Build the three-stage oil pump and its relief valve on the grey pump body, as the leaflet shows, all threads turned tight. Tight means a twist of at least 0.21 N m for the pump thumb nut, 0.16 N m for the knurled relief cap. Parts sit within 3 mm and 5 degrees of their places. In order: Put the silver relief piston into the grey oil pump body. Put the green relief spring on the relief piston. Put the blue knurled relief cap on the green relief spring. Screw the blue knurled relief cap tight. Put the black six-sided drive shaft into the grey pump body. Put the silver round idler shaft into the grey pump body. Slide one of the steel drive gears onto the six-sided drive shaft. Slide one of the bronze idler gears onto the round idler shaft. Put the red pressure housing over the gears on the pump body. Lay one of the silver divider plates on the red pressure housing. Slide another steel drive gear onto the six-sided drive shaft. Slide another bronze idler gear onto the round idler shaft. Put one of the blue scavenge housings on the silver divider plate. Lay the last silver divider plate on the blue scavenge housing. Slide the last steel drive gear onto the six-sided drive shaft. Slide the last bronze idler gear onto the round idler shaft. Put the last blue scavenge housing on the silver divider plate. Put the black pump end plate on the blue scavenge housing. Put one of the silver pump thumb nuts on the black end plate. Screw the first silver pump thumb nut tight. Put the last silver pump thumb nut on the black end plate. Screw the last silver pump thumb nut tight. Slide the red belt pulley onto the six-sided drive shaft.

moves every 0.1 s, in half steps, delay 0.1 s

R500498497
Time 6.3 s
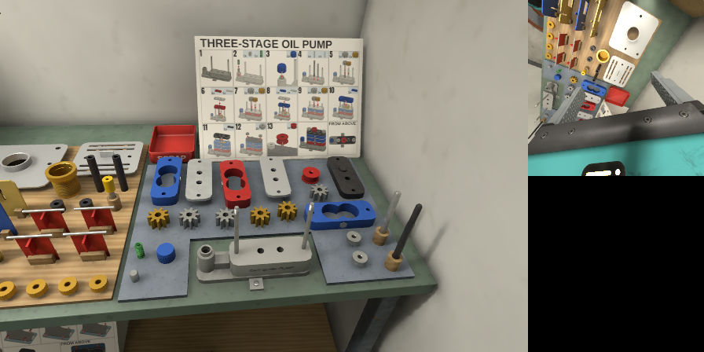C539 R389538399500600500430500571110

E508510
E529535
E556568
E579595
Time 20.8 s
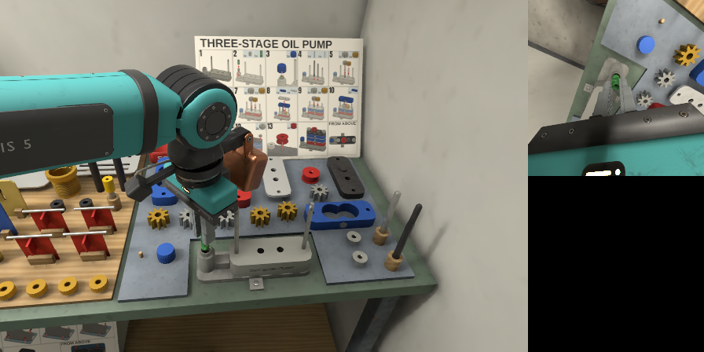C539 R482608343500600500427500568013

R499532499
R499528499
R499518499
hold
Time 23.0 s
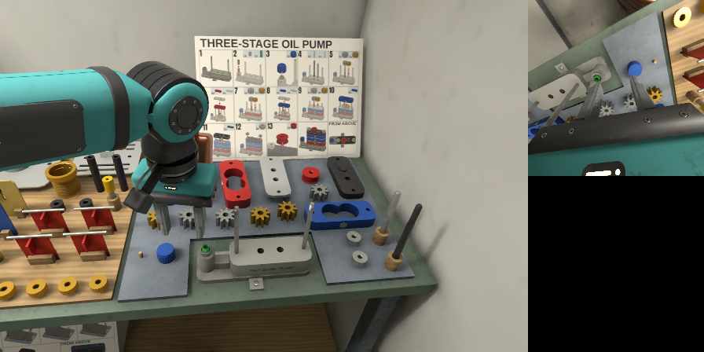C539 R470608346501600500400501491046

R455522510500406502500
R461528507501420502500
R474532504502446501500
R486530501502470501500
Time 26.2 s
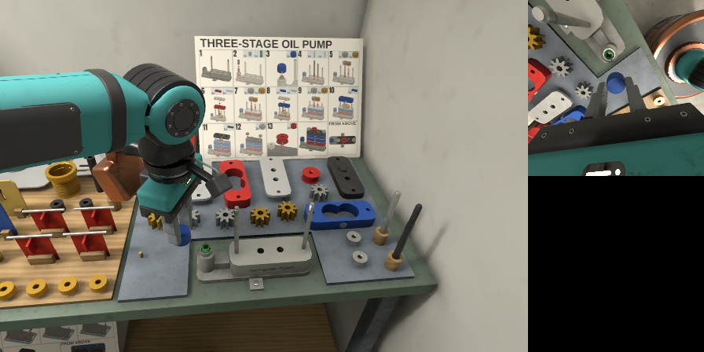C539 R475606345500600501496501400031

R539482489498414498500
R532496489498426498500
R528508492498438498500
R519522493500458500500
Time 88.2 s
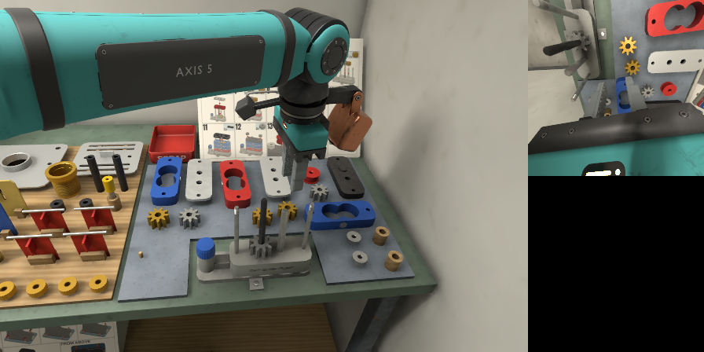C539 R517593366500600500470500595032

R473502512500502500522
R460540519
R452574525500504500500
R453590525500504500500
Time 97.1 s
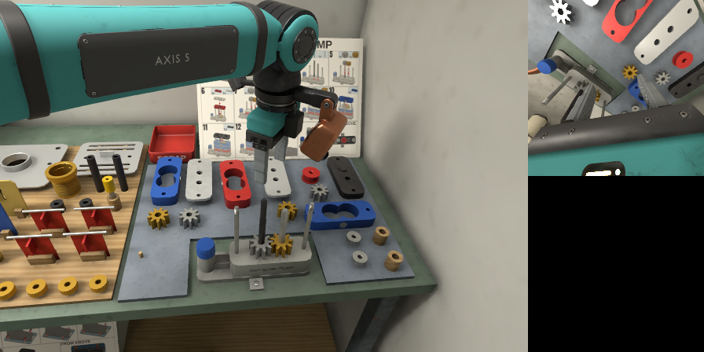C539 R506597378500600499559501581069

R438558578502598499500
R437558564503590500500
R443556547502576501500
R453552532502558501500
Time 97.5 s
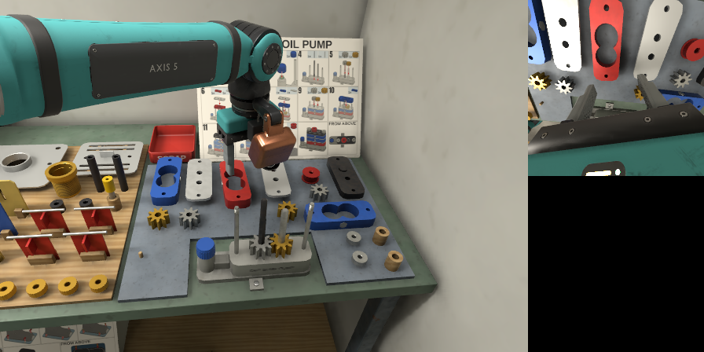C539 R494609391500600500595500532069

R469544518500536500500
R483534507500520500500
R493520502
hold
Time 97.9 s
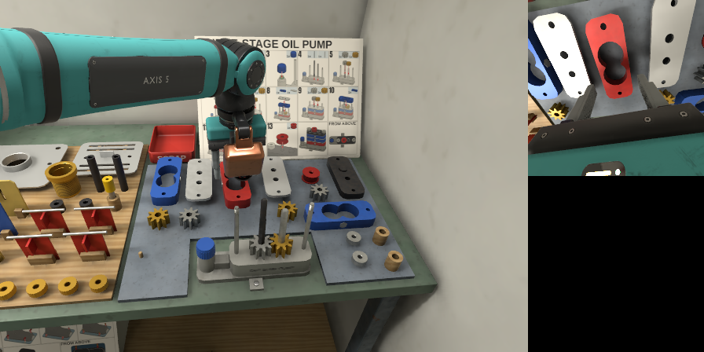C539 R491615393500600499598500520069

hold
hold
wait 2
R500514498
R500530498
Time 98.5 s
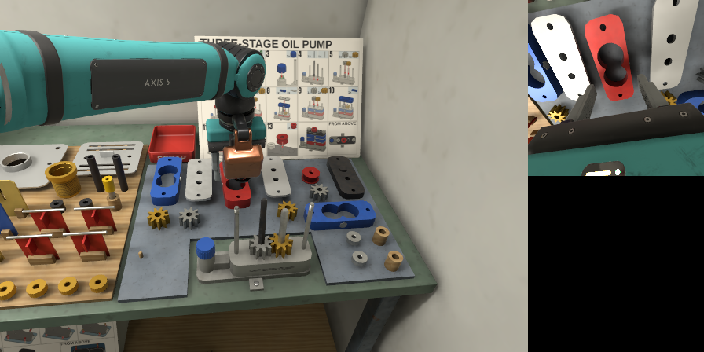C539 R491616393500600500598500520069

R498540498
R498534498
R498520498502500500500
hold
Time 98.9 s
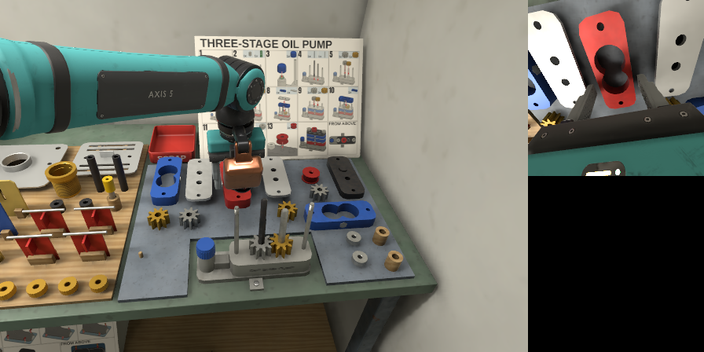C539 R491622393500600500598500520069

hold
hold
R498496498500500500476
hold
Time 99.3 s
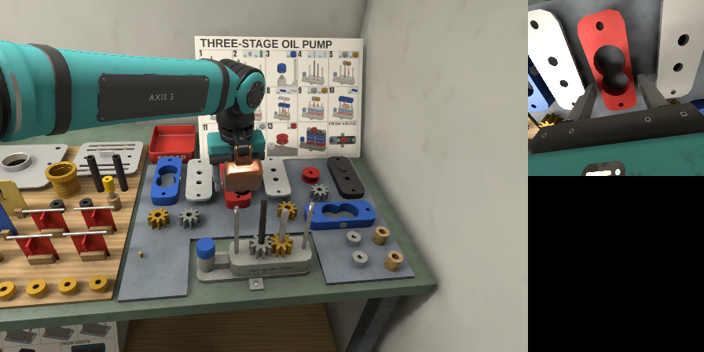C539 R491623393500600500598500520056

hold
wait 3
R500476498500498500500
R504452493500494500500
R511422478500480500500
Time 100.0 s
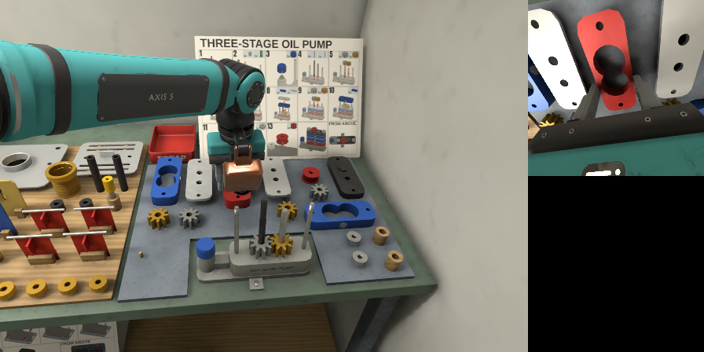C539 R491621393500600500598500521056

R520400457500462500500
R534390432502438500500
R546390410502420501500
R553396395500404500500
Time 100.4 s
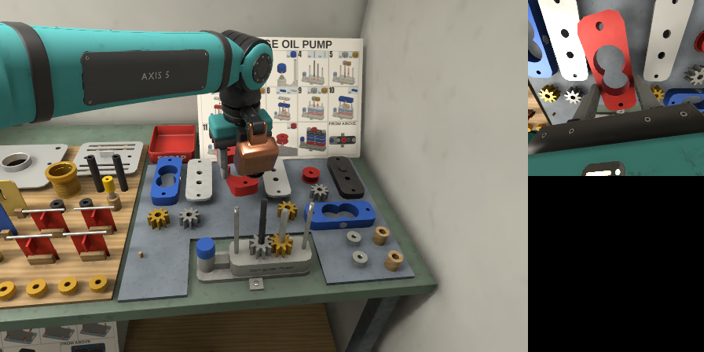C539 R497602382499600500585501552056

R557402387501398498500
R556406388501396498500
R556410390500400500500
R550426400499408498500
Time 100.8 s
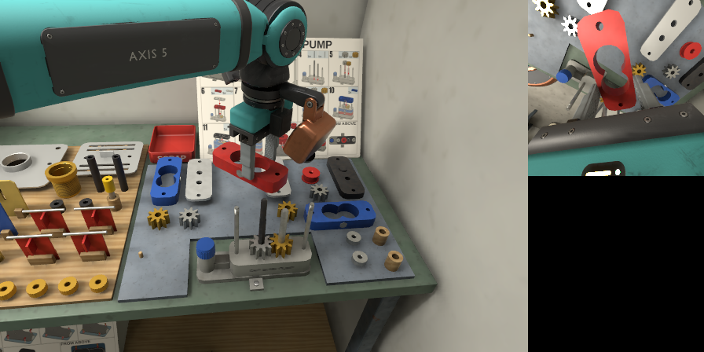C539 R506587365499600501544500590056

R544446411499418498500
R534480428500434498500
R526506445500450500500
R516526468500470500500
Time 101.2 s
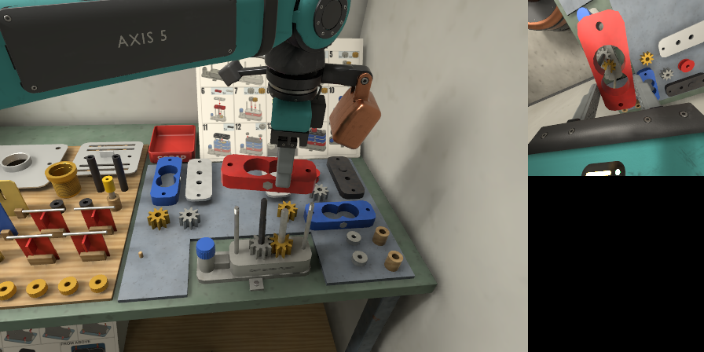C539 R513580350500600500497500600056

R507530482500484500500
R501520494
R498508498
hold
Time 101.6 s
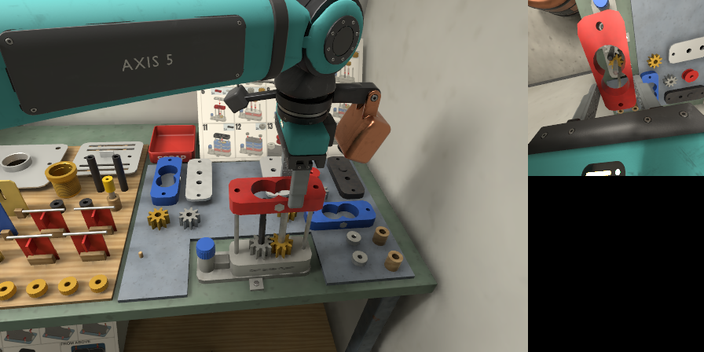C539 R515585347500600500487500599056

hold
hold
R498502500
R498508500
R498512500
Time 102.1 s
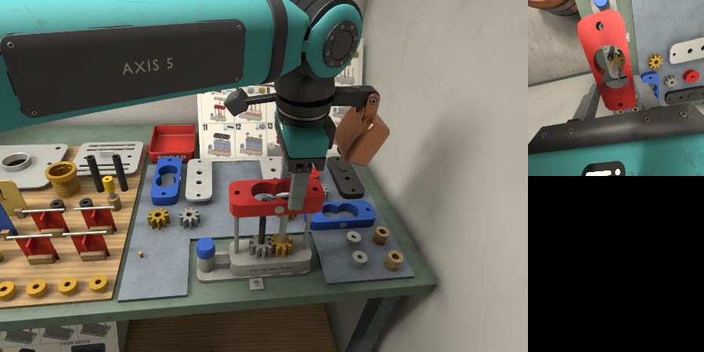C539 R515586347500600500487500599056

R498510500
hold
R498502498
hold
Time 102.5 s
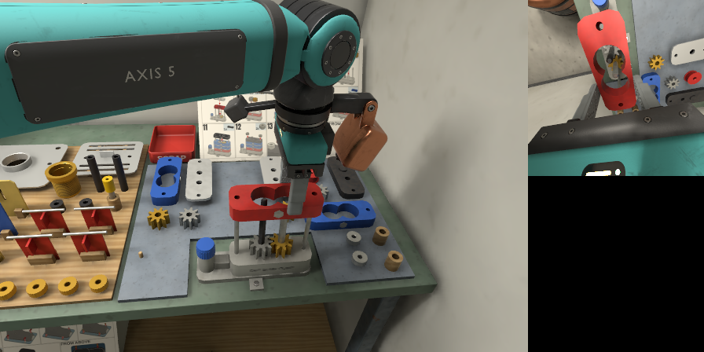C539 R515588347500600500487500599056

hold
hold
R498514500
R498532500
R498556500
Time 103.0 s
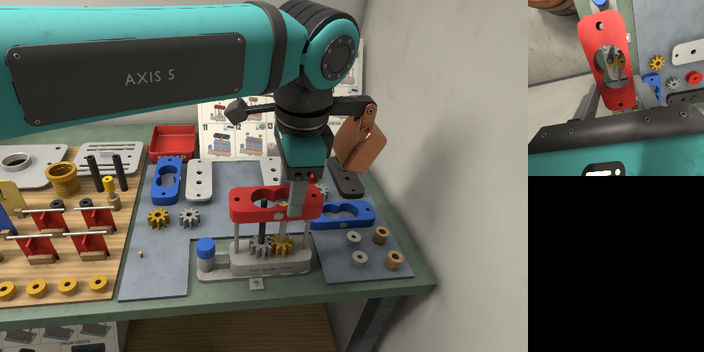C539 R515591347500600500487500599056

R498568500
R498576500
R498572500
R498558500
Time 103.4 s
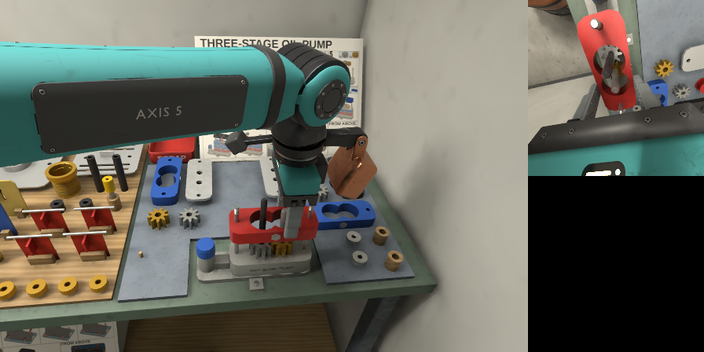C539 R515605347500600500487500599056

R498546500500500500500
R498534498
R498528498
R498516498
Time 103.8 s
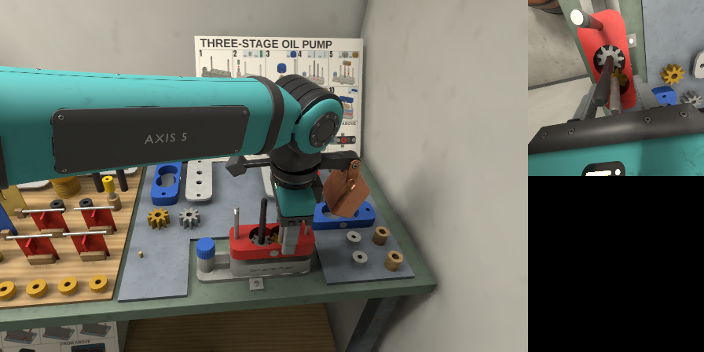C539 R515612347500600500487500599056

R498506500
hold
hold
hold
R498498500500500500510
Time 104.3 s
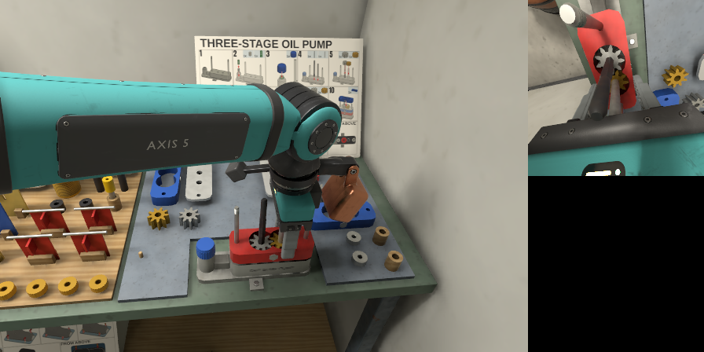C539 R515613347500600500487500599056

hold
hold
hold
hold
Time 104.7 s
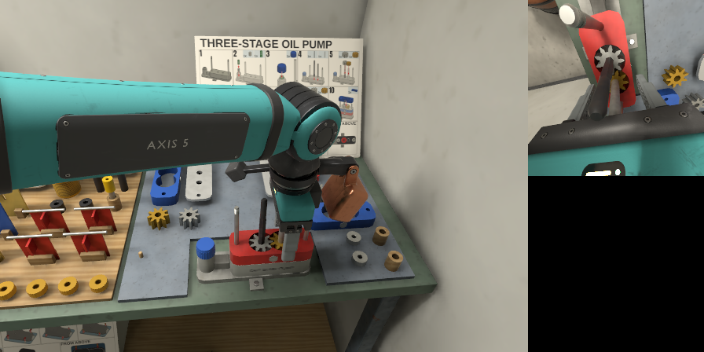C539 R515613347500600500487500599066

hold
R498478498
R498456500500502500500
R498424504500506500500
R497404512500512500500
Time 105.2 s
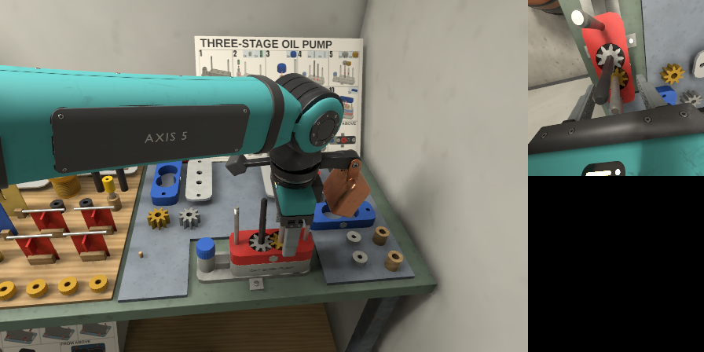C539 R515607347500600500489500599066

R497398524500522500500
R499406536500532500500
R499428550500542500500
R498452558500550500500
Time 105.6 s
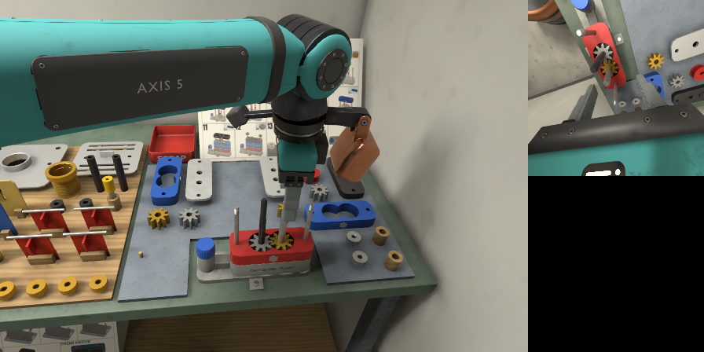C539 R515590353500600500506500600066

R496480570500560500500
R495502579500570500503
R496526594500582500500
R495544604500592500500
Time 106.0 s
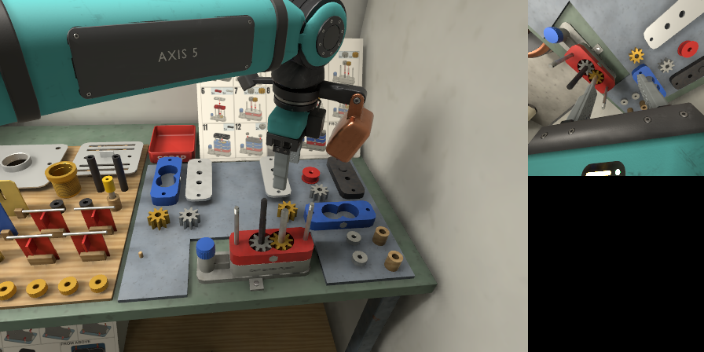C539 R515591369500600499552501585069

R495558611502598499500
R496566614502600499500
R495568606501594499500
R496568594502584501500
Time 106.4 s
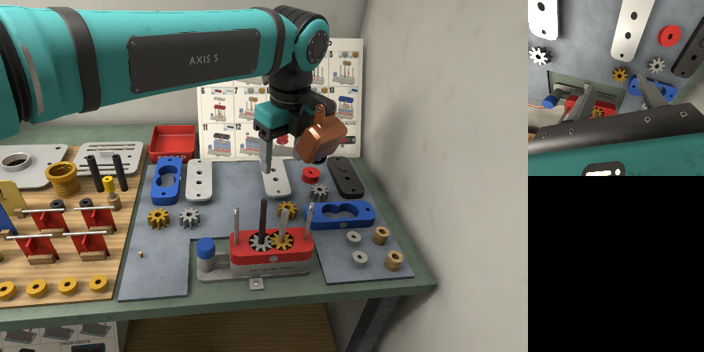C539 R514601387500600499588500547069

R496566572502566501500
R497562552502548501500
R498554531500528500500
R499540514500514500500
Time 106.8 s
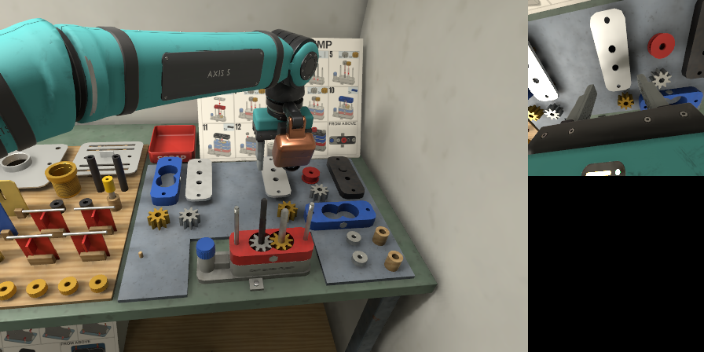C539 R514613398500600500599500515069

R499522504
hold
hold
hold
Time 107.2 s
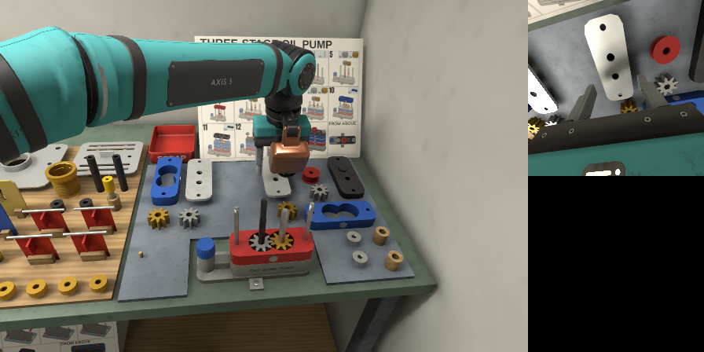C539 R514616399500600500599500513069

R498514498
R498532498
R498540498
R500534498
R500518498
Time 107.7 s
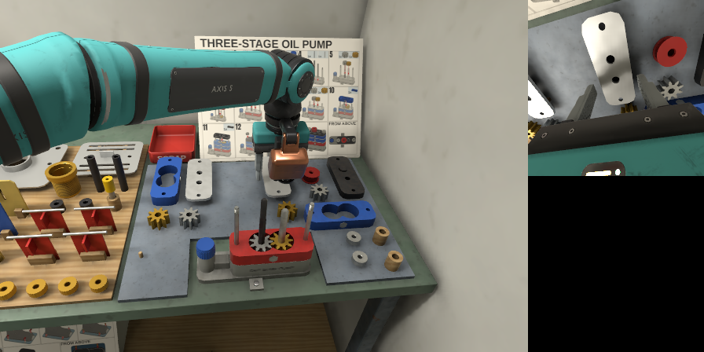C539 R514621399500600500599500513069

hold
R498498498
R498498498502500500476
hold
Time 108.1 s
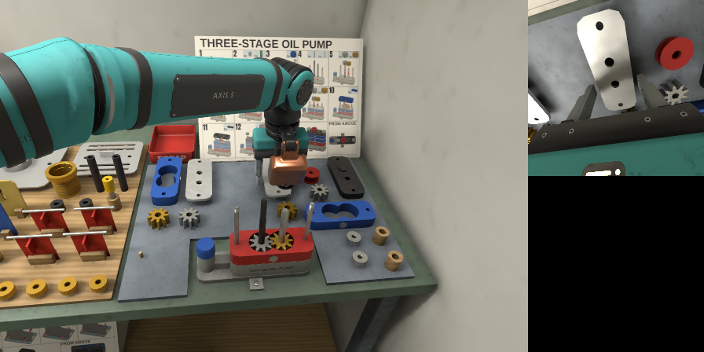C539 R514623399500600500599500513069

hold
hold
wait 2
R501478496500498500500
R499458490500492500500
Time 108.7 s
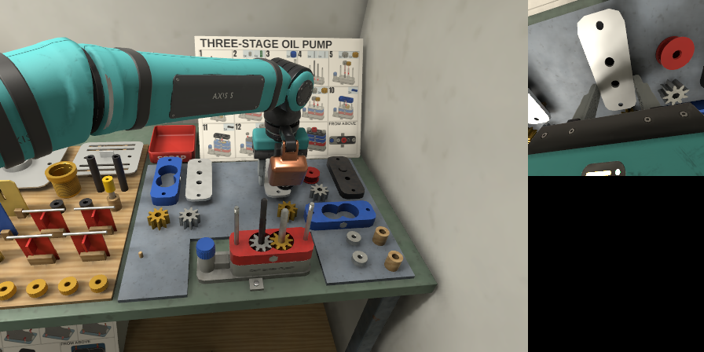C539 R514623399499600500599501513055

R500432470500476498500
R500416447500456500500
R501408419500432500500
R502404399500412500500
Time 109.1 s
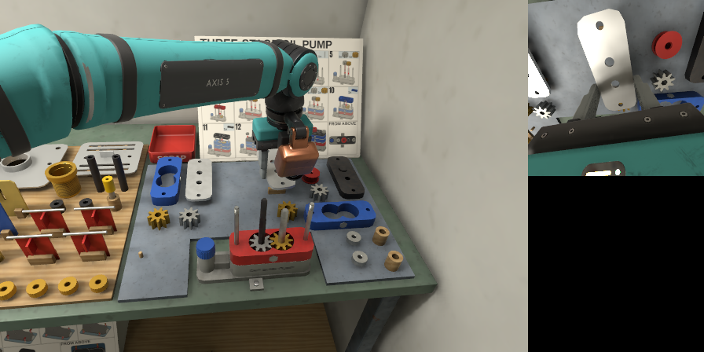C539 R514608389500600500590500543055

R503406383500400500500
R502408379500396500500
R502414379500396500500
R502418383500398500500
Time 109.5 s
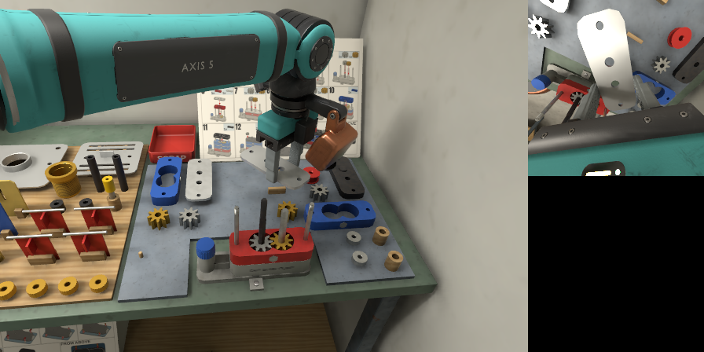C539 R515592367499600500547500588055

R500428393500406500500
R500442404499416498500
R499464421499432498500
R499486437498448500500
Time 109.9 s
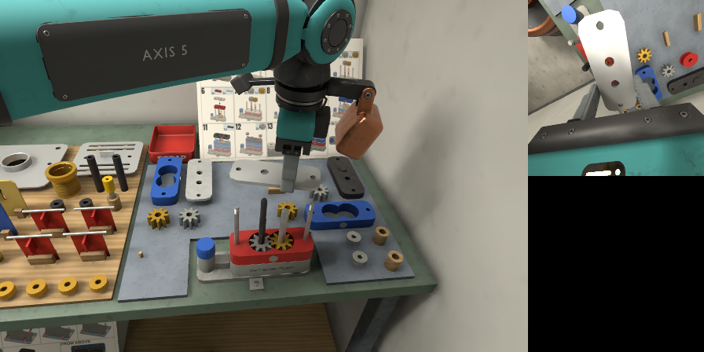C539 R515583353500600500503500600055

R499506460498466500500
R499520478498482500500
R499516492500492500500
hold
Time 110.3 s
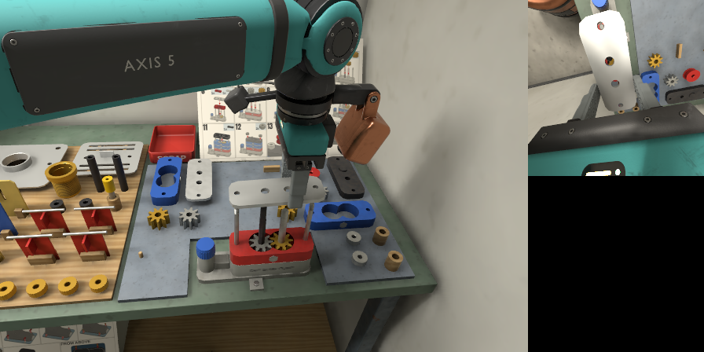C539 R515586347500600499488501599055

hold
hold
R498502500501500506500
R498508500500500512500
R498516500
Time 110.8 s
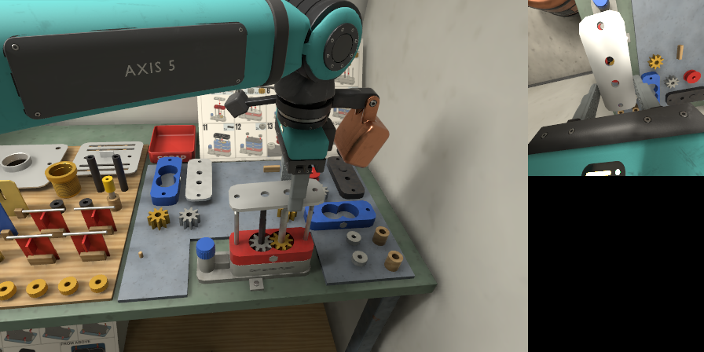C539 R515586347498600500487500599055

R498520498
R496524498500500502500
R498522498
R498516500
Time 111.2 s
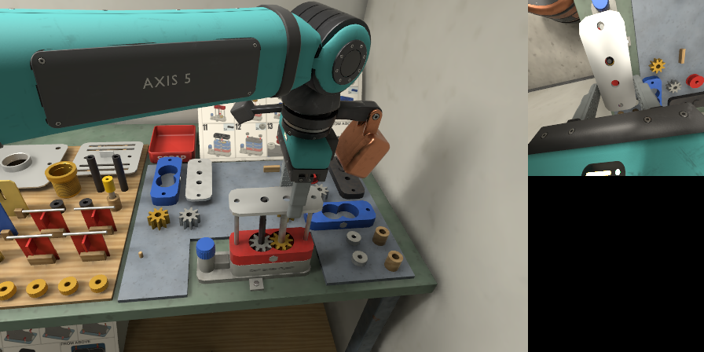C539 R515591347494600500487499599055

hold
hold
hold
R498510498
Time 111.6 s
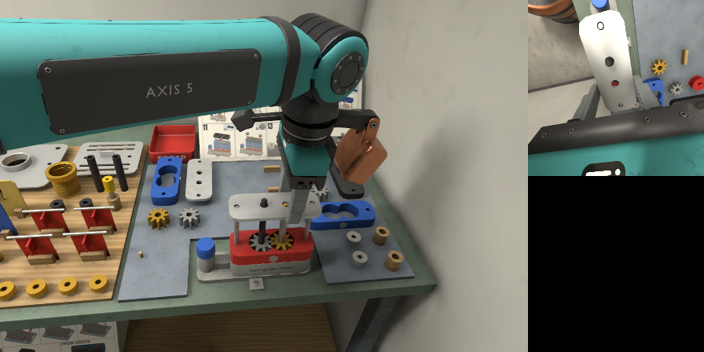C539 R515592347494600500487500599055

R498526500
R498548500
R498562500
R498572498
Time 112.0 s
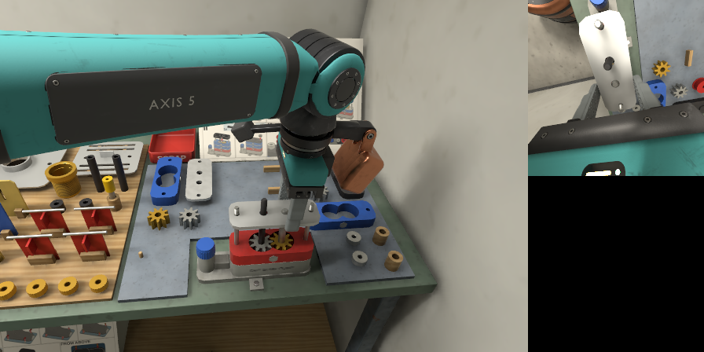C539 R515600347494600500487500599055

R498572498
R498560500
R498542500
R498520500
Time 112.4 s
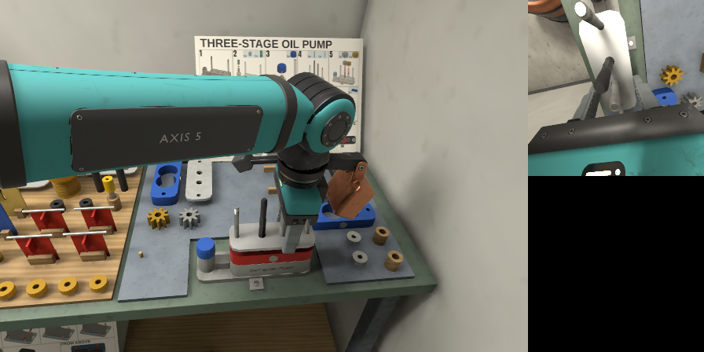C539 R515611347494600500487500599055

hold
hold
R498500500500500500511
hold
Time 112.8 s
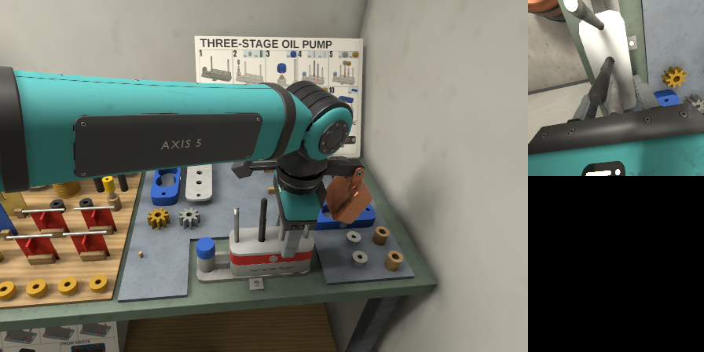C539 R515613347494600500487500599066

hold
hold
R498496498
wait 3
R496476499
R492454499
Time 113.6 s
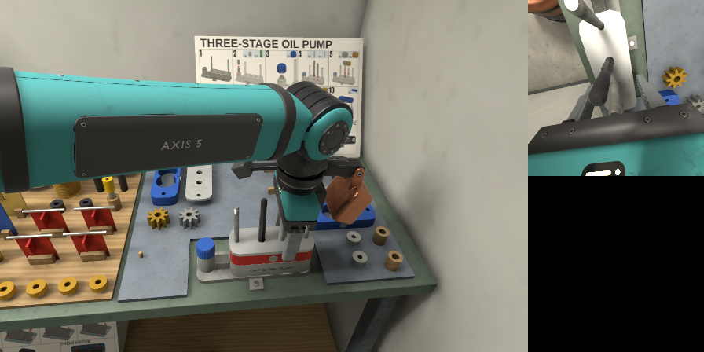C539 R515612347494600500487500599066

R478428495500498498500
R461418491500496498500
R433422487500494498500
R411438490500494498496
